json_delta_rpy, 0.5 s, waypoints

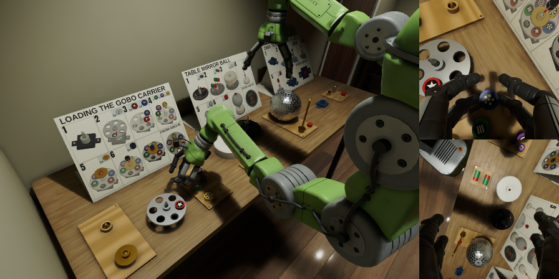R 649 38 369, 0 2 -100, 70 71 1, 126, tips 18 -74 147, 18 74 147, -18 74 147, -18 -74 147. L 548 397 73, 7 56 -83, 99 -12 1, 25, tips 18 21 146, 18 -20 146, -18 -22 147, -18 22 147. Base. Camera -61 517 699, 74 -29 -61, -35 -94 2

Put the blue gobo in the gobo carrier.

{"right": {"position": {"x": -0.7, "y": 0.1, "z": 0.1}, "rotation": {"roll": 0.0, "pitch": -0.1, "yaw": 0.0}}, "left": {"position": {"x": -54.3, "y": 44.1, "z": 5.3}, "rotation": {"roll": 0.4, "pitch": 0.3, "yaw": -8.8}, "grip": 0.21, "thumb": {"thumb_x": 0.0, "thumb_y": 0.3, "thumb_z": -0.5}, "index": {"index_x": 0.0, "index_y": -0.5, "index_z": 0.1}, "middle": {"middle_x": 0.0, "middle_y": 2.9, "middle_z": 0.0}, "ring": {"ring_x": 0.0, "ring_y": -3.8, "ring_z": -0.6}}}
